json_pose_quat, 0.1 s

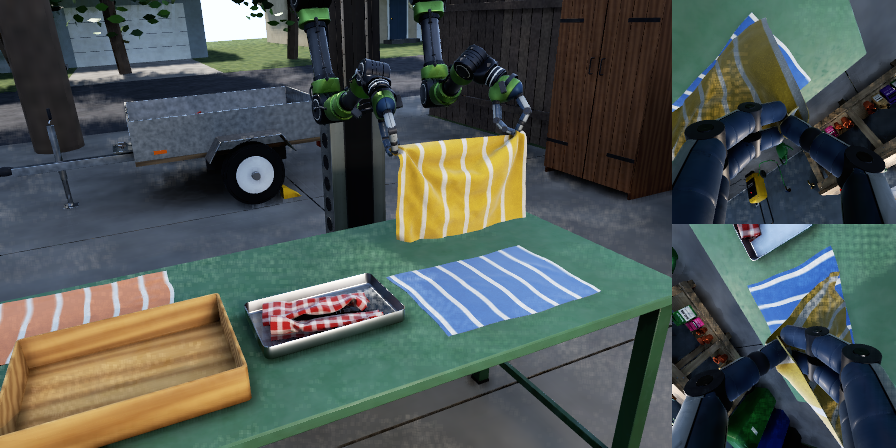R 678 -241 347, 47 0 -88, -83 35 -44, 0, tips 0 -5 142, 12 6 144, -12 7 145. L 681 138 348, 47 0 -88, 66 66 35, 0, tips 0 6 142, 12 -7 145, -12 -7 145. Base. Camera 1778 -847 673, -86 34 -39, 39 92 -5
{"right": {"position": [0.678, -0.241, 0.347], "rotation": [0.199, -0.553, 0.797, -0.140], "gripper": 0.000, "thumb": [0.000, -0.005, 0.142], "index": [0.012, 0.006, 0.144], "middle": [-0.012, 0.007, 0.145]}, "left": {"position": [0.681, 0.138, 0.348], "rotation": [0.223, 0.398, 0.884, 0.099], "gripper": 0.000, "thumb": [0.000, 0.006, 0.142], "index": [0.012, -0.007, 0.145], "middle": [-0.012, -0.007, 0.145]}, "base": [0.000, 0.000, 0.000]}

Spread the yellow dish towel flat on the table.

{"right": {"gripper": 0.001, "thumb": [0.000, 0.001, 0.139], "index": [0.012, 0.001, 0.143], "middle": [-0.012, 0.001, 0.142]}, "left": {"thumb": [0.000, -0.001, 0.139], "index": [0.012, -0.001, 0.142], "middle": [-0.012, -0.001, 0.142]}}
